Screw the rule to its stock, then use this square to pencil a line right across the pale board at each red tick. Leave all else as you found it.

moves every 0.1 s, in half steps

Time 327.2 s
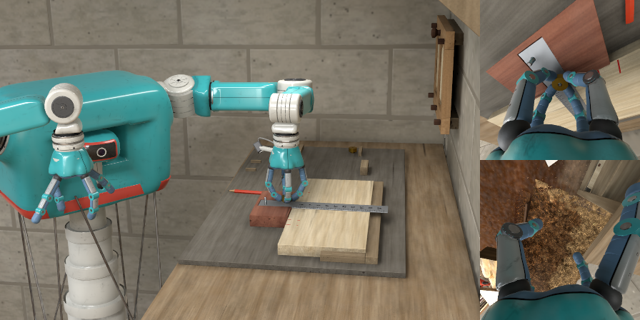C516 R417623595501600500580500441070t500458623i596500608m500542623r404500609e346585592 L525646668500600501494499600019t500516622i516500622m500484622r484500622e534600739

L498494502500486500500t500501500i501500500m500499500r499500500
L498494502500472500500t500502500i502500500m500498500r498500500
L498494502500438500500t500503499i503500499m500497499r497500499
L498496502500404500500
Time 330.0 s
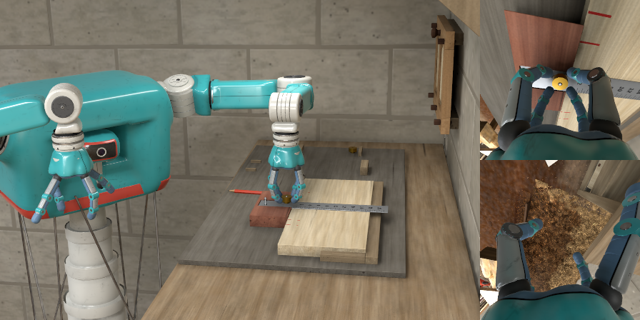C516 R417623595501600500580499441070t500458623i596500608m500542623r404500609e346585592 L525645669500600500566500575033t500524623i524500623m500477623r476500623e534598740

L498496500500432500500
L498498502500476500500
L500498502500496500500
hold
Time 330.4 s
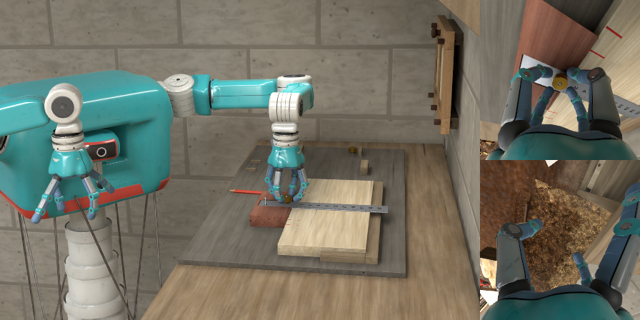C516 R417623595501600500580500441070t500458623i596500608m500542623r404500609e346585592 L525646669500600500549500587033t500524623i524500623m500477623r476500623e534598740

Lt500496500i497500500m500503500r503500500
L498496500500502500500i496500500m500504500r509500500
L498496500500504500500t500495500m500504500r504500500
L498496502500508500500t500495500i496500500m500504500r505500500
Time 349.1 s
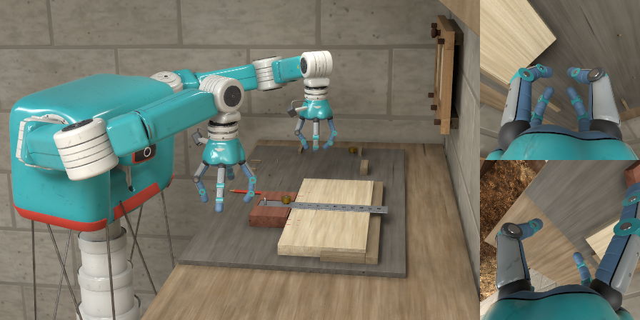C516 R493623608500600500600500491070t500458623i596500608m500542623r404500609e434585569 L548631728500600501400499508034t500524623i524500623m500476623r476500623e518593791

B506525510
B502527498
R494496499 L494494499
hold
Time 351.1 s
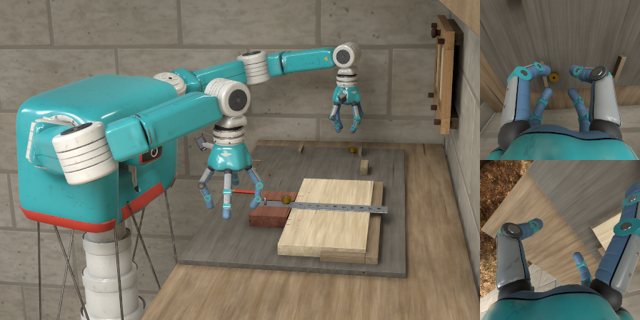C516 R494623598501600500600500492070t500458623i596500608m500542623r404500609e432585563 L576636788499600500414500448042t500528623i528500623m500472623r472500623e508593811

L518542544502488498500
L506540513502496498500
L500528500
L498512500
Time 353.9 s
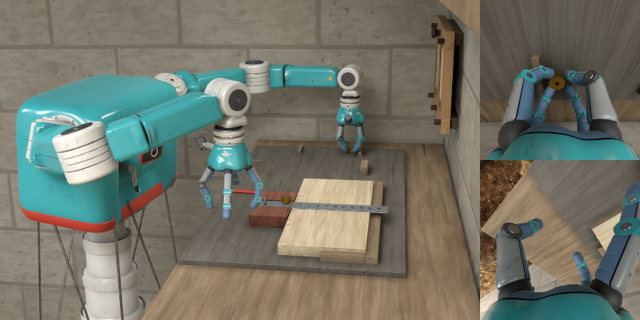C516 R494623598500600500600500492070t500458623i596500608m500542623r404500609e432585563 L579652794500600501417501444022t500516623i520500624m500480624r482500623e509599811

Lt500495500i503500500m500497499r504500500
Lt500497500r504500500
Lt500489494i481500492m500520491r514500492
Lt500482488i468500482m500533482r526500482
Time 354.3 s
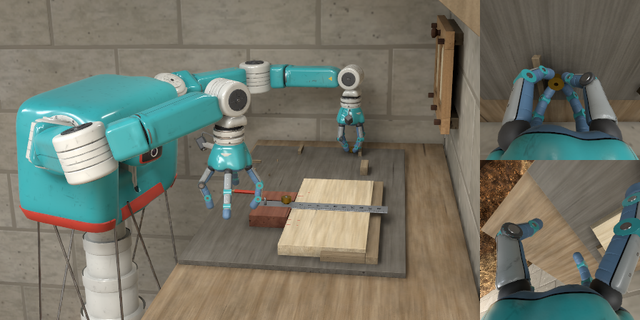C516 R494623598500600500600500492070t500458623i596500608m500542623r404500609e432585563 L579652794500600501417501444018t500512622i519500623m500480622r488500622e509599811

Lt500485490i472500485m500529485r521500486
Lt500484489i471500482m500532481r522500484
Lr521500486
Lt500485491
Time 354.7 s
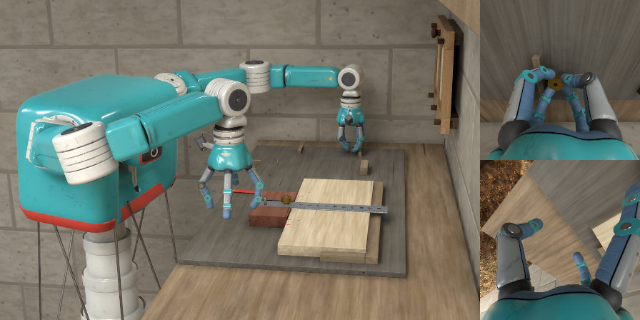C516 R494623598500600500600500492070t500458623i596500608m500542623r404500609e432585563 L579652794500600501417501444017t500510621i519500623m500480623r489500620e509599811

Lt500486491m500532480
hold
hold
L494496501
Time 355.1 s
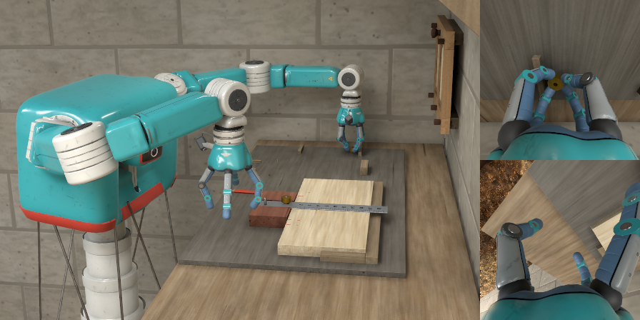C516 R494623598500600500600500492070t500458623i596500608m500542623r404500609e432585563 L579652794500600501417501444017t500510621i519500623m500480623r489500620e509599811

L490496503r520500487
L488498503
L490498503
L494496501
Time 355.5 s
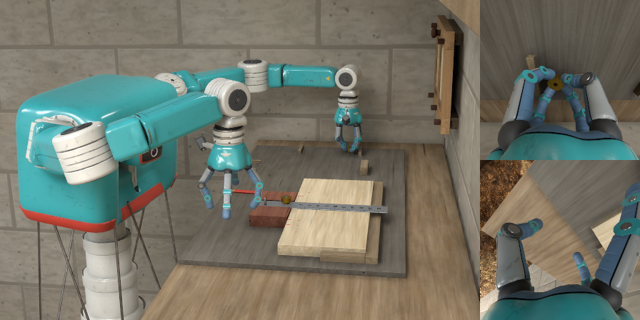C516 R494623598500600500600500492070t500458623i596500608m500542623r404500609e432585563 L577652794500600501417501444017t500510621i519500623m500480623r489500620e507599813

L496496501
hold
Lt500487492m500532479r519500488
Lt500490494i477500487m500526485r515500491
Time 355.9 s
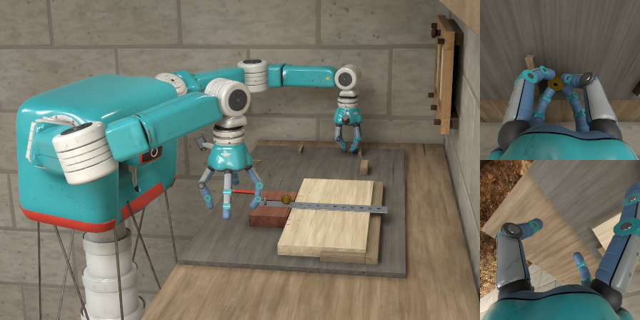C516 R494623598500600500600500492070t500458623i596500608m500542623r404500609e432585563 L577652794500600501417501444017t500511621i519500623m500480623r489500621e507599813

Lt500496498i492500496m500509496r505500497
Lt500501500i501500500m500499500r499500500
Lt500502500i502500500m500498500r498500500
Lt500503500i503500500m500497500r497500500
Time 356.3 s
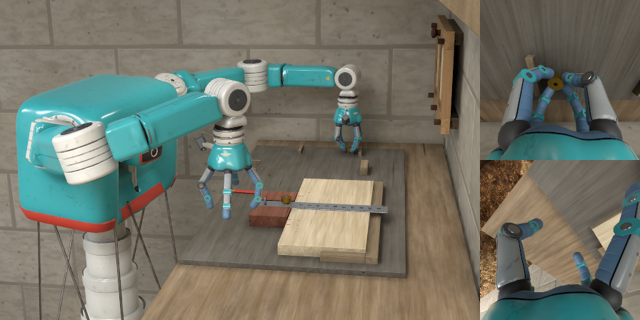C516 R494623598500600500600500492070t500458623i596500608m500542623r404500609e432585563 L577652794500600501417501444022t500513622i522500623m500478624r487500621e507599813

Lt500504500i503500500m500497500r497500500
Lt500510501i507500500m500494500r491500501
Lt500510501i504500500m500497499r490500501
Li501500500r492500502
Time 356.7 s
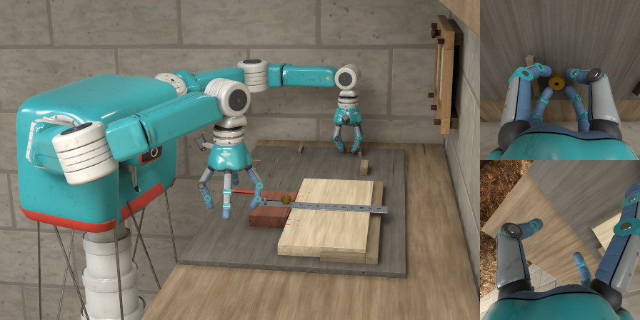C516 R494623598500600500600500492070t500458623i596500608m500542623r404500609e432585563 L577652794500600501417501444036t500523622i527500623m500474623r478500622e507599813

Lt500504501r495500501
hold
L500498500
hold
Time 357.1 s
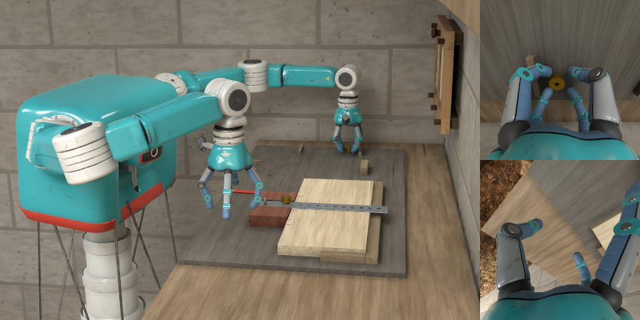C516 R494623598500600500600500492070t500458623i596500608m500542623r404500609e432585563 L577652794500600501417500444038t500525623i526500623m500474623r475500623e507599813

L502496500
L504496499m500501500
L504498499
L504498499
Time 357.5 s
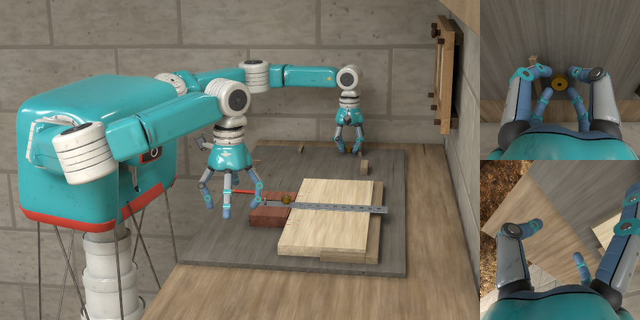C516 R494623598500600500600500492070t500458623i596500608m500542623r404500609e432585563 L578652794500600501417500444038t500526623i526500623m500474623r475500623e508599812

hold
hold
hold
hold
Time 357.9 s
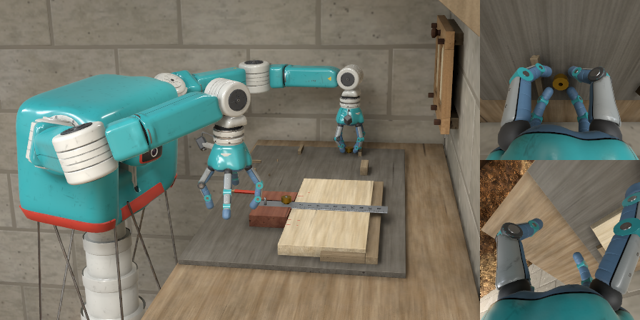C516 R494623598500600500600500492070t500458623i596500608m500542623r404500609e432585563 L578652794500600501417501444037t500526623i526500623m500475623r475500623e508599811

hold
L498498502
hold
hold
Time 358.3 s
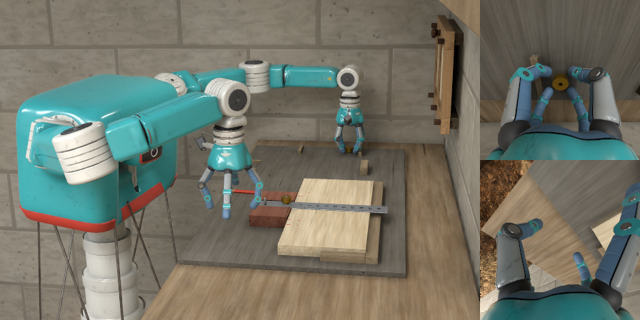C516 R494623598500600500600500492070t500458623i596500608m500542623r404500609e432585563 L578652794500600501417501444037t500526623i526500623m500475623r475500623e508599811

hold
L498496502t500491500i492500500m500507500r507500500
L496496502498500500500t500488500i488500500m500511500r511500500
Lt500489500i488500500m500511500r511500500
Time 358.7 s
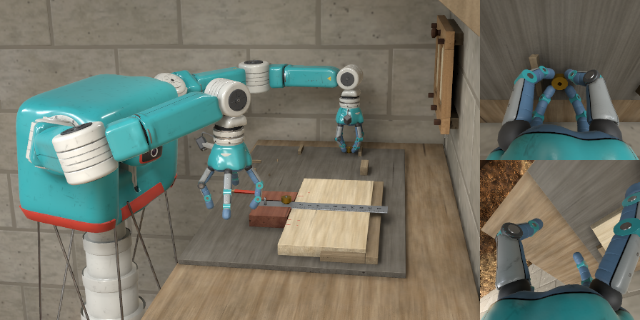C516 R494623598500600500600500492070t500458623i596500608m500542623r404500609e432585563 L578652794500600500417500444023t500517624i519500624m500481623r481500623e508599812

Li494500500m500505500r505500500
Lt500493497i491500496m500508497r507500497
Lt500483490i476500485m500524486r523500486
Lt500476483i467500475m500533476r532500477
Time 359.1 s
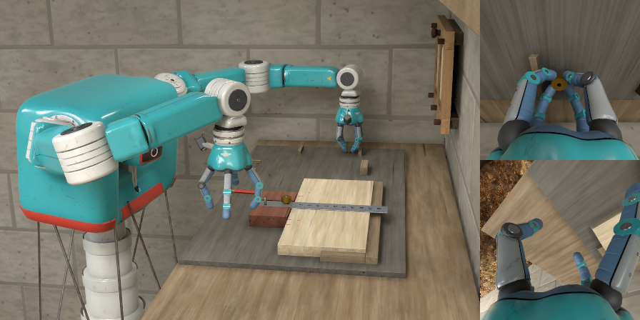C516 R494623598500600500600500492070t500458623i596500608m500542623r404500609e432585563 L578652794500600500417500444019t500514623i516500623m500482623r484500623e508599812

Lt500480487i471500480m500530480r528500481
Lt500482488i472500481m500529481r526500482
Lt500481488i471500480m500531479r528500481
Li470500479m500533477r529500480
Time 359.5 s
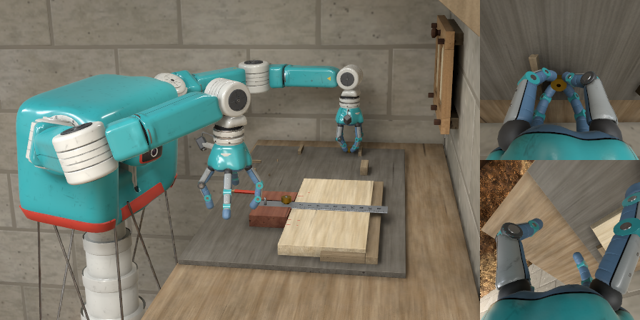C516 R494623598500600500600500492070t500458623i596500608m500542623r404500609e432585563 L578652794500600500417500444018t500513622i516500623m500482623r484500622e508599812

Lt500479486i469499477m500534475r530499478
L498494500m500533476r530499479
L498472500i469499477
L498444500i469499478r530499479
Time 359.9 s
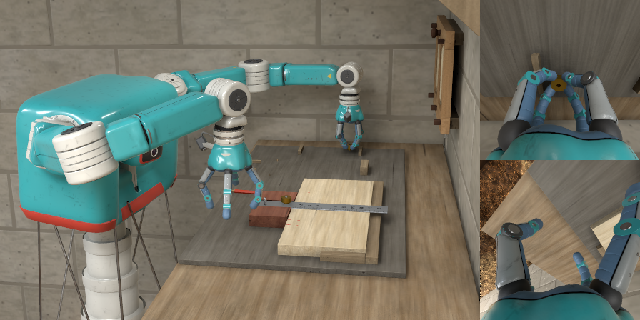C516 R494623598500600500600500492070t500458623i596500608m500542623r404500609e432585563 L578649794500600500417500444018t500513622i516500623m500482623r485500622e508599812

R498498500 L493424493500492500500
L485418478500482500500i469499477r530499478
L469440443500456500500i469499477r530499478
L453468413500432500500i469499477m500534475r530499478
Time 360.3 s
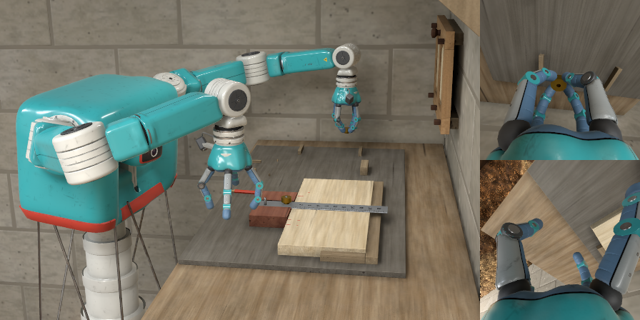C516 R494623598500600500600500492070t500458623i596500608m500542623r404500609e432585563 L573635785500600500433500426018t500513622i516500623m500482623r485500622e508593812

L443488398500420502500t500480487i469498477r530498479
L440494393500414502500i469498477r530498479e503494494
L440496389498410500500i469498477r530498479
L440496389498410500500i469498477r530498478
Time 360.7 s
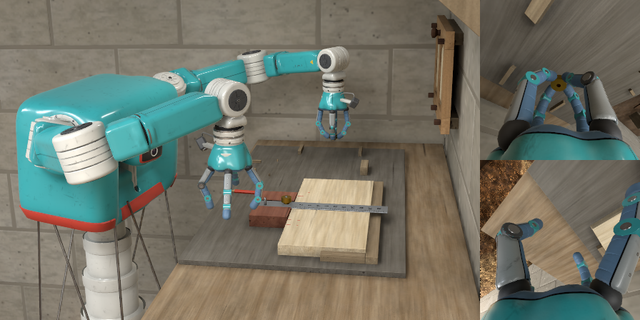C516 R494623598500600500600500492070t500458623i596500608m500542623r404500609e432585563 L561635762500600500490500400018t500513622i516500623m500482623r485500622e508592811

L437498387500410502500i469498477r530498479
L439496387500410502500i469498477r530498479
L440496389500408500500i469498477r530498479
L438496389500408500500i469498477r530498478
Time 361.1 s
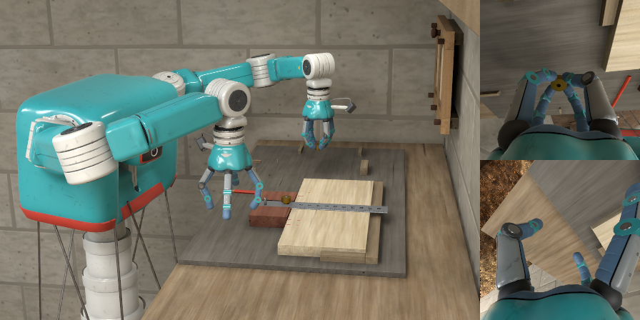C516 R494624598500600500600500492070t500458623i596500608m500542623r404500609e432585563 L548634737500600501554501416018t500513622i516500623m500482623r485500622e515593801

L437496387498408500500i469497477m500534474r530497478
L439496387498408500500i469497477r530497478
L440496389500408500500i469497477r530497478
L437496387500408500500i468497477r530497478e524492404
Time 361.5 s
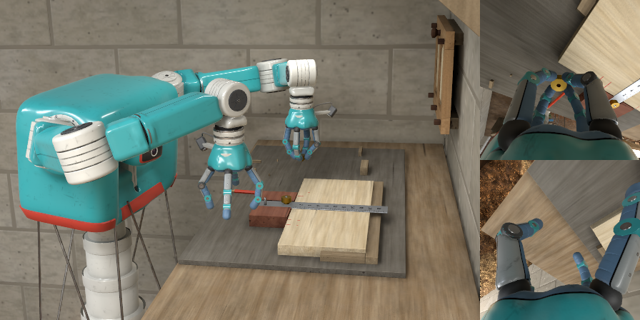C516 R494624598500600500600500492070t500458623i596500608m500542623r404500609e432585563 L536634712500600500595500468018t500513622i516500623m500482623r485500622e522594784

L437496387500410500500i468497477r530497478e517488399
L437496387500408500500i468497477m500535474r530497478
L440496389498410500500i468497476r530497478
L440496389498410500500i468497476r530497478
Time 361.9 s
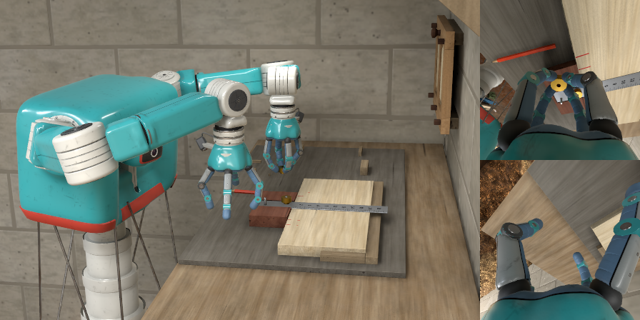C516 R494623598500600500600500492070t500458623i596500608m500542623r404500609e432586563 L523634687500600500594500535018t500513622i516500623m500482623r485500622e525591761

L440496393500412500500i468497476m500535473r530497478
L445498400500418500500i468497476r530496478
L461510430498442500500i468496476r530496478
L480522466498470500500i468496476r530496478
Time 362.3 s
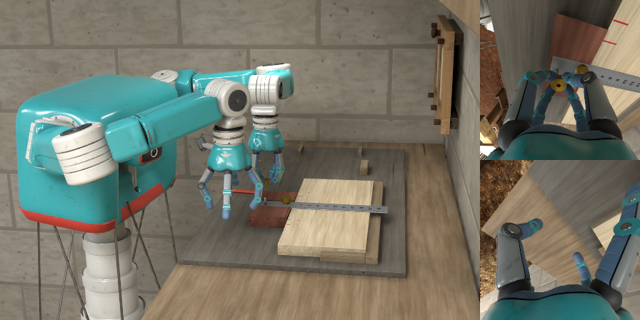C516 R494624598501600500600500492070t500458623i596500608m500542623r404500609e432586563 L513636668500600500566500576018t500513622i516500623m500482623r485500622e521590740

L493520489498488500500i468496476r530496478
L498510496i468496476r530496478
L498502500i468496476r530496478
L498500502500500500500i468496476r530496478
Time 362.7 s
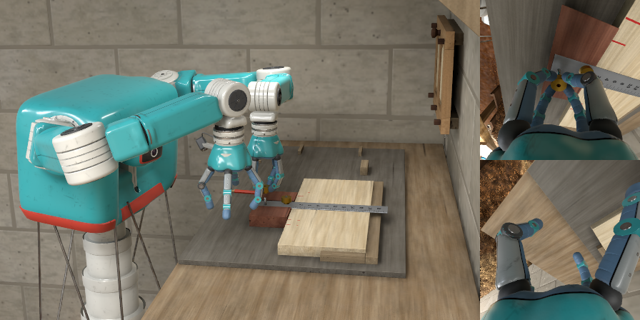C516 R494623598500600500600500492070t500458623i596500608m500542623r404500609e432586563 L513639667500600500563501578018t500513622i516500623m500482623r485500622e521592738

Lt500480488i468496476r530496478
Li468496476r530496478
Li468496476r530496478
L498500502500494500500t500481488i468496477r530496479
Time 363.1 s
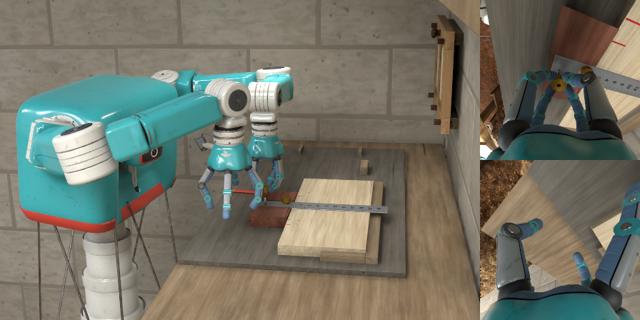C516 R494623598500600500600500492070t500458623i596500608m500542623r404500609e432586563 L513639667500600500562501578018t500514623i516500623m500482623r485500622e521592738

L498504500502488500500i469496477r530496479
L498508500502484500500i469496477r530496479
L498508500500486500500i469496477m500534474r530496479
L498508502500492500500i469496477r530496479
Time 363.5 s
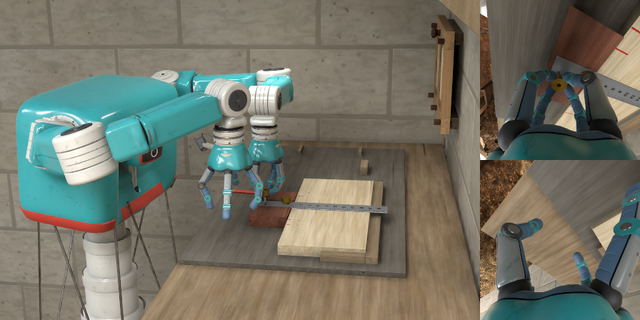C516 R494624598500600500600500492070t500458623i596500608m500542623r404500609e432586563 L513641667499600500554500584018t500514623i516500623m500482623r485500622e521593738

L498508500i469496477r530496479
L496508501i469496477m500534473r530496479
L498510500i468496477r530496479
L498514500t500478486i467496475m500535472r531496477
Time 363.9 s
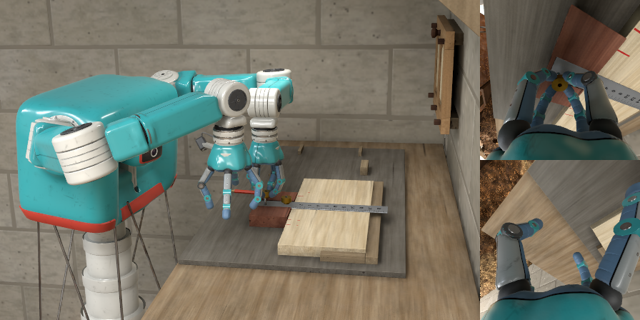C516 R494623598501600500600499492070t500458623i596500608m500542623r404500609e432586563 L513642667500600500554500584017t500515623i516500623m500484621r484500622e521593738

L498496500t500477485i466496474r532496475
Li466496474r532496476
Li466496474r532496476
Li466496474r532496476
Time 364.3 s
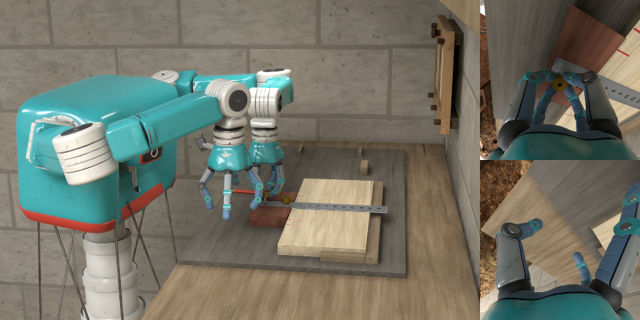C516 R494624598500600500600500492070t500458623i596500608m500542623r404500609e432586563 L513642667499600501554500584017t500515623i515500623m500484621r484500622e521593738

Li466496474r533496476
Li466496474m500534473r533496475
Lt500476484i466496473m500535472r533496474
L494496501i466496473r533496474
L494498501i465496473r533496474
L496502499i465496473r533496474
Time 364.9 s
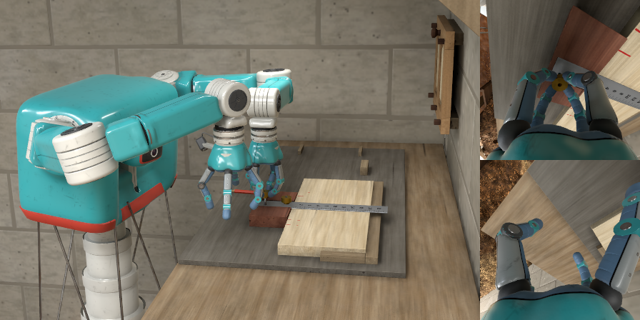C516 R494623598500600500600500492070t500458623i596500608m500542623r404500609e432586563 L512642667499600501554500584017t500515623i515500623m500484621r484500622e521593738

L498506500i465496473r534496474
L498510500t500477485i467496474m500534474r532496476
L498510502t500483490i474496483m500527482r525496484
L498508502i474496483r525496484
